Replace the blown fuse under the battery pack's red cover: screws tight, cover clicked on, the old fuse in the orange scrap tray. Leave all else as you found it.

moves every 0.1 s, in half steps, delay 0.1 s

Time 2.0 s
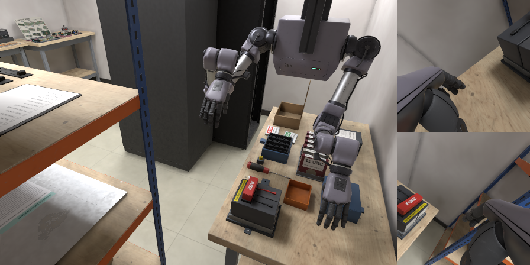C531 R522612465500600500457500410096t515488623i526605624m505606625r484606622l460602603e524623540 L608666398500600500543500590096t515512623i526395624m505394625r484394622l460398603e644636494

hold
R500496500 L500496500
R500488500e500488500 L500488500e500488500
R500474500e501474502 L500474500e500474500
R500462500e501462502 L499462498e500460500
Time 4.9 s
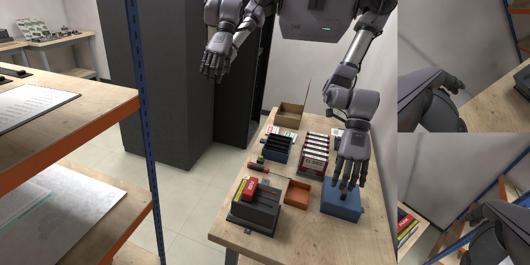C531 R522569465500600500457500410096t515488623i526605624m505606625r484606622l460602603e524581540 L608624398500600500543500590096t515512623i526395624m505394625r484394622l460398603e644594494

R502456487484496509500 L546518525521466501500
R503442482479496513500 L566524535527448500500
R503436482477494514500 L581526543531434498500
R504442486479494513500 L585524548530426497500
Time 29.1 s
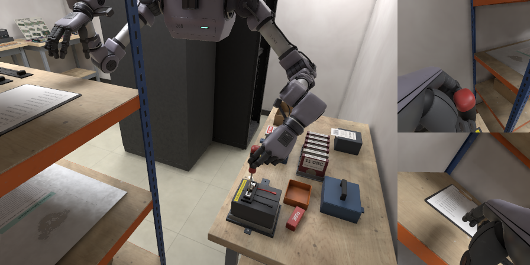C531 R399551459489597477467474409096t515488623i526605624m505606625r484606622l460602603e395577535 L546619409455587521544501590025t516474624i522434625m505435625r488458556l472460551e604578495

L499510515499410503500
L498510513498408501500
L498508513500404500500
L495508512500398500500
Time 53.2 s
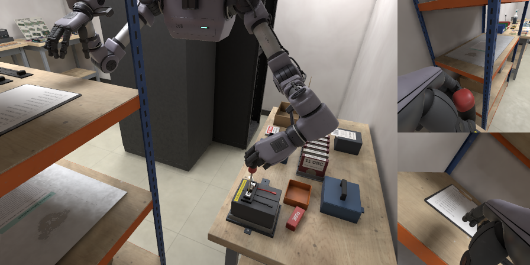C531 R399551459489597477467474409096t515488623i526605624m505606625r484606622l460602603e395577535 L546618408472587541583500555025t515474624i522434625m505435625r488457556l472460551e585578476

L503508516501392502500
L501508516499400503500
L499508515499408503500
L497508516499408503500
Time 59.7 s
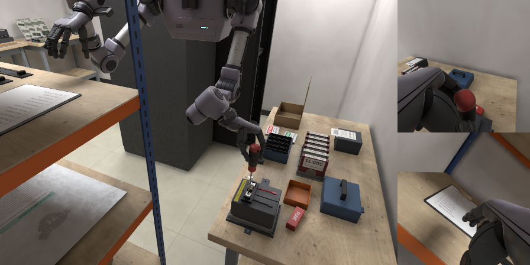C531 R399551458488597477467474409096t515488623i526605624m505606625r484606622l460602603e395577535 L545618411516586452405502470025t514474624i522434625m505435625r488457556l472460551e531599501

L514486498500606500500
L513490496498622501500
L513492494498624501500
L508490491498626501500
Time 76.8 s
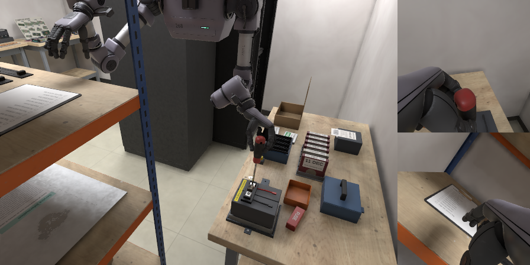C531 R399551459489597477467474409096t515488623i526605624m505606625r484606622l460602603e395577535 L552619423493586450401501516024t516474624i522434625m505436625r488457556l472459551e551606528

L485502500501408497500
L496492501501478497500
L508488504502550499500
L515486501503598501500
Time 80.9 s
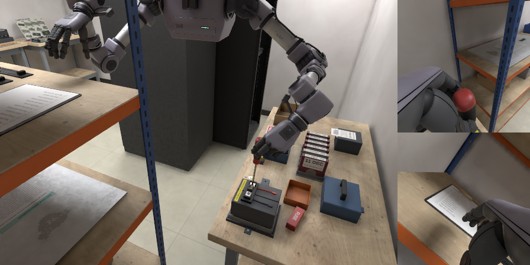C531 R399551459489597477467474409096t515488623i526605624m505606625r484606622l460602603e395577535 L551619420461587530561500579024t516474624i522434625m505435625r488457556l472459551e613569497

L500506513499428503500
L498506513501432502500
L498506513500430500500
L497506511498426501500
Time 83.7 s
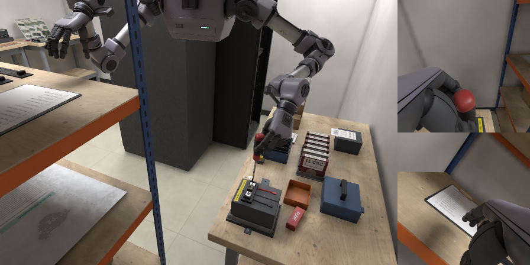C531 R399551459489597477467474409096t515488623i526605624m505606625r484606622l460602603e395577535 L551615422451587507516501599025t514474624i522434625m505435625r488457556l472459551e624561511

L499496492500562500500
L498496492500572500500
L494496494500584500500
L489494493501594502500
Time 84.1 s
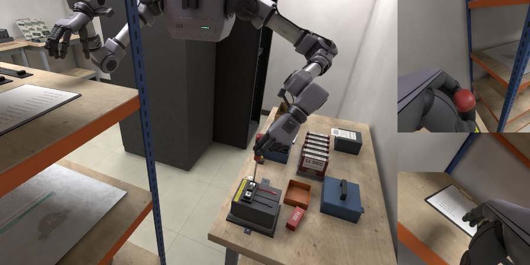C531 R399552459489597477467474409096t515488623i526605624m505606625r484606622l460602603e395577535 L552615421460587529560501580025t514474624i522434625m505435625r488457556l472459551e621559501

L488494495501600502500
L489496497502604499500
L489494499502576499500
L496496499502536499500
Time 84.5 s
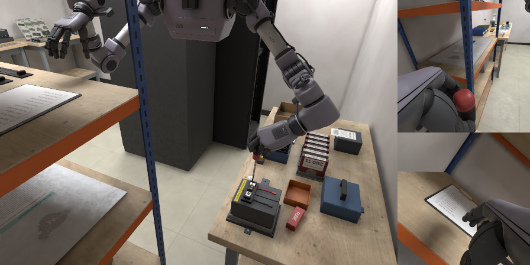C531 R399551459488597477467474409096t515488623i526605624m505606625r484606622l460602603e395577535 L550614421486586548597503524025t514474624i522434625m505435625r488457556l472459551e596576483

L503500501501510497500
Lt507462484
hold
hold
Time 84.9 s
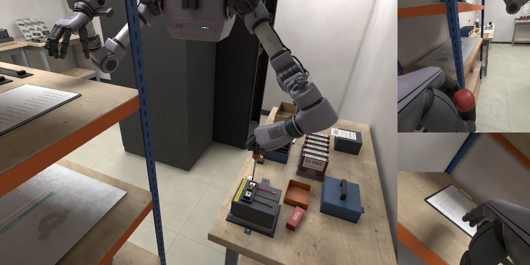C531 R399551459489597477467474409096t515488623i526605624m505606625r484606622l460602603e395577535 L550614421491586550599502515025t515474624i522434625m505435625r488457556l472459551e588577478

hold
L503506501498500501500
L503514501494500502500
L503516501
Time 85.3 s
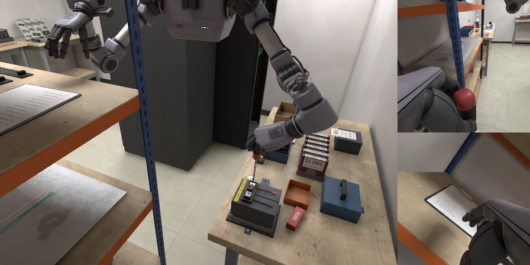C531 R399551459489597477467474409096t515488623i526605624m505606625r484606622l460602603e395577535 L550615421491587549599502515025t516474624i522434625m505435625r488457556l472459551e588577478

L501516502
L500516500
L500514500500492500500
L506510500500456500500
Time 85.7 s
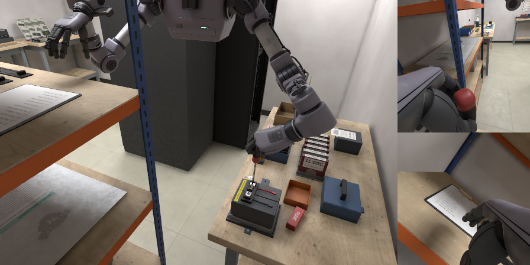C531 R399551459489597477467474409096t515488623i526605624m505606625r484606622l460602603e395577535 L550618421490587548599503516025t517474624i522434625m505435625r488457556l472459551e588578479

L512508505500416500500t503462483
L513506508500398500500
L509508510500398500500
L506508511500406500500
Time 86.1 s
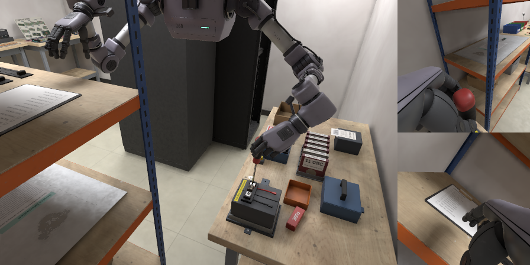C531 R399551459489597477467475409096t515488623i526605624m505606625r484606622l460602603e395577535 L551618421467588535575503566024t517474624i522434625m505435625r488457556l472459551e608572493

L502506514500416500500
L498506513499426503500
L497506511499430503500
L497506511501428502500
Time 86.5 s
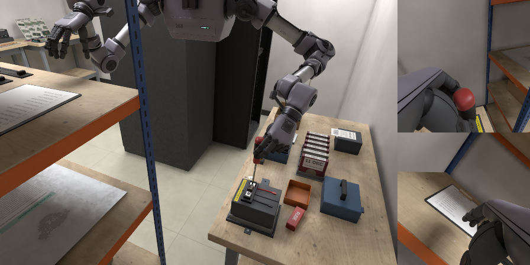C531 R399551459489597477467474409096t515488623i526605624m505606625r484606622l460602603e395577535 L551618421453588510527503596024t517474624i522434625m505435625r488457556l472459551e622561507

L497506511500422500500
L499506511500418500500t503463484i498521492
L499506509500412500500
L499506509500402500500
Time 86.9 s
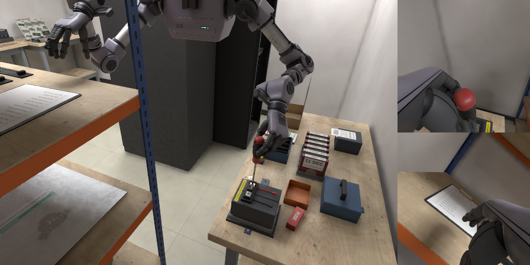C531 R399551459489597477467474409096t515488623i526605624m505606625r484606622l460602603e395577535 L551618422454587484473503596024t516474624i522434625m505435625r488457556l472459551e612579522

L494506508500394500500
L492506509500386500500
L488506508502380499500
L485506507501378497500
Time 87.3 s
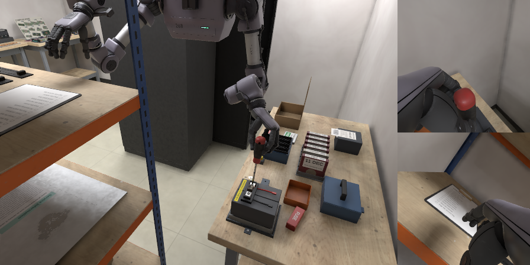C531 R399551459489597477467474409096t515488623i526605624m505606625r484606622l460602603e395577535 L552618422476587456414503552024t516474624i522434625m505435625r488457556l472459551e569604531

L486506502501378497500
L485506500502376499500
L490500501502418499500
L496490501502494499500
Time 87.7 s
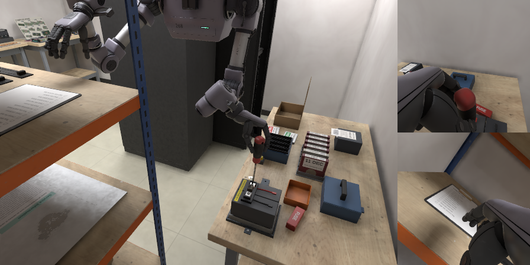C531 R399551459488597477467474409096t515488623i526605624m505606625r484606622l460602603e395577535 L551618422517587454404503471024t516474624i522434625m505435625r488457556l472459551e538603515

L508486504502564499500
L513486502500604500500
L514490498500620500500
L513492496497624499500
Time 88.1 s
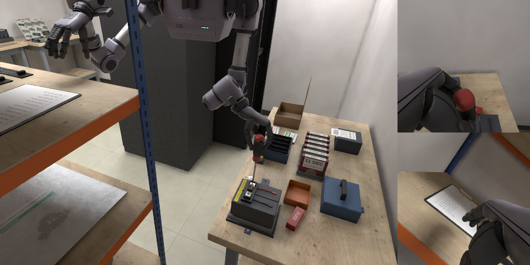C531 R399551459489597477467475409096t515488623i526605624m505606625r484606622l460602603e395577535 L551616422494588452402503518024t516474624i522434625m505435625r488457556l472459551e543605521

L508490493497618499500
L504492494498606501500
L502494493501596502500
L503496495501594502500
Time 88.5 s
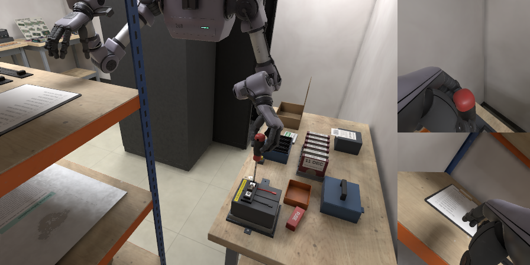C531 R399551459489597477467475409096t515488623i526605624m505606625r484606622l460602603e395577535 L551616422462588470444504583024t516474624i522434625m505435625r488457556l472459551e583599530

L503496495501590502500
L500496494503588501500
L499496492503580501500
L501494491501566502500
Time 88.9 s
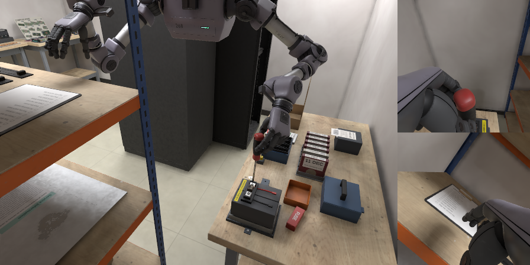C531 R399551459489597477467474409096t515488623i526605624m505606625r484606622l460602603e395577535 L551615422452588500505503600024t516474624i522434625m505435625r488457556l472459551e621568516

L502496493501560502500
L503496491500560500500
L499496490500568500500
L496496493500578500500
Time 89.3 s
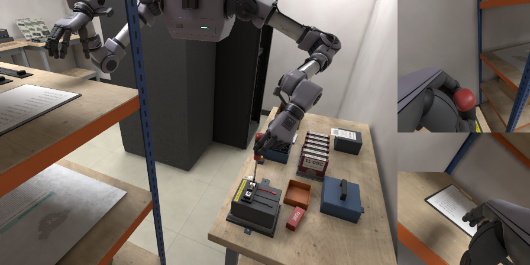C531 R399551459489597477467474409096t515488623i526605624m505606625r484606622l460602603e395577535 L551615421457588521547503588024t516474624i522434625m505435625r488457556l472459551e624555503

L492494494501588502500
L492494494503594501500
L490494495502600499500
L489494497500584500500
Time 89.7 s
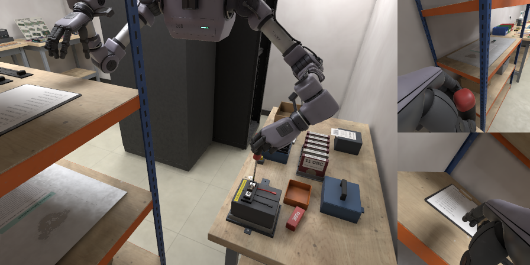C531 R399551459488597477467474409096t515488623i526605624m505606625r484606622l460602603e395577535 L551614421476587543590503543024t515474624i522434625m505435625r488457556l472459551e607572490

L494496500502546499500
hold
hold
hold
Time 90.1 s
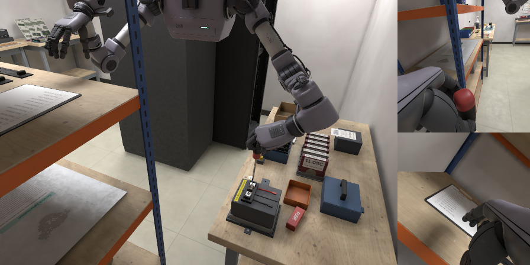C531 R399551459489597477467474409096t515488623i526605624m505606625r484606622l460602603e395577535 L551614421490587548599503515024t515474624i522434625m505435625r488457556l472459551e590577479

hold
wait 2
L500514500
L500526500
L500526500
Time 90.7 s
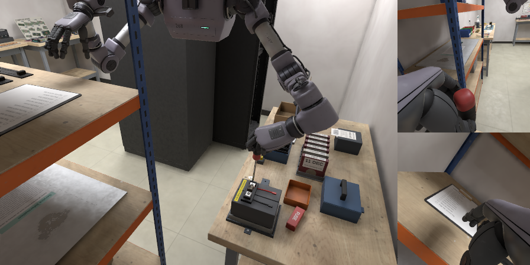C531 R399551459489597477467474409096t515488623i526605624m505606625r484606622l460602603e395577535 L550616421490587548599503515024t515474624i522434625m505435625r488457556l472459551e590577479

L501518497498492501500
L506510498497456499500
L510508505499418498500t502463484m500518491
L512506511500400500500
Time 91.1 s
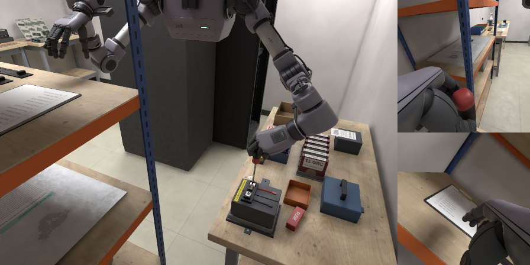C531 R399551459489597477467474409096t515488623i526605624m505606625r484606622l460602603e395577535 L551618420481588544594503535024t516474624i522434625m505435625r488457556l472459551e593577482

L509508510500396500500
L506508511501404502500
L502508512499420503500
L498506513499428503500
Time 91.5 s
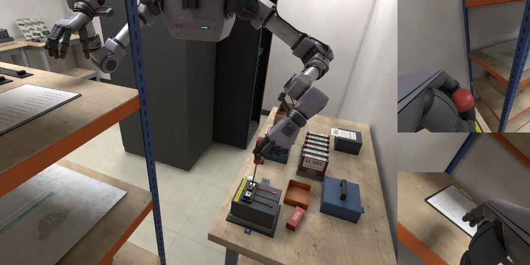C531 R399551459489597477467474409096t515488623i526605624m505606625r484606622l460602603e395577535 L552618420458588523550502587024t515474624i522434625m505435625r488457556l472459551e619564501

L496506514499432503500
L496506514498430501500
L497506511498424501500
L499506509498420501500
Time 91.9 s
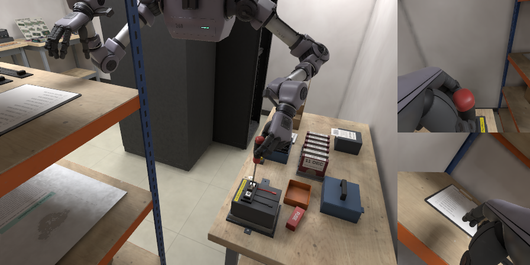C531 R399551459489597477467474409096t515488623i526605624m505606625r484606622l460602603e395577535 L551618421452588499503503600024t515474624i522434625m505435625r488457556l472459551e621566514

L497506509498410501500
L497506509500402500500
L494506508500396500500
L492506507499386498500
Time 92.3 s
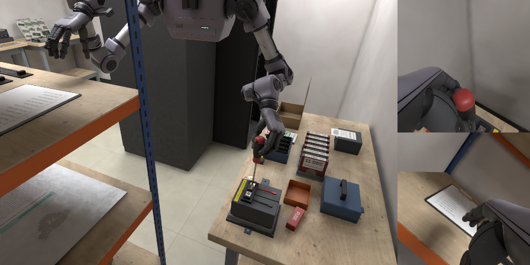C531 R399551459489597477467474409096t515488623i526605624m505606625r484606622l460602603e395577535 L552618422461587470442503582024t515474624i522434625m505435625r488457556l472459551e595593529

L488506508501382497500
L485506507501380497500
L487506504501378497500t505463484i498520493
L485506500499380498500
